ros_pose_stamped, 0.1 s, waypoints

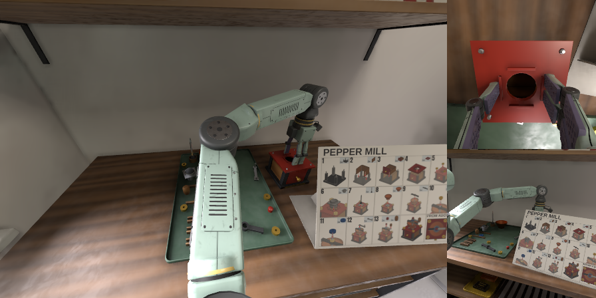R 765 -256 115, 0 0 -100, -96 -29 0, 65. Base. Camera 244 5 494, 82 5 -57, 6 -100 0
pose: {position: {x: 0.7647, y: -0.2559, z: 0.1151}, orientation: {x: -0.803, y: 0.595, z: 0.002, w: 0.001}}
gripper: {position: 0.0648}
base: {forward: 0.0000, left: 0.0000, turn_left: 0.000}

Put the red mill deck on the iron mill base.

pose: {position: {x: 0.7646, y: -0.2559, z: 0.1087}, orientation: {x: -0.803, y: 0.595, z: 0.002, w: 0.001}}
gripper: {position: 0.0557}
base: {forward: 0.0002, left: 0.0004, turn_left: 0.000}
